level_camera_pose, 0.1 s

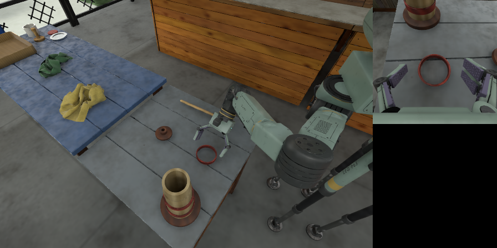R 68 677 423, -46 74 -49, -76 -4 65, 115. Base. Camera 736, -3 77 63, 100 4 0
R517669356454574451424496565115 B500500500

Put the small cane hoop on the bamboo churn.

R516673354454574451424496565110
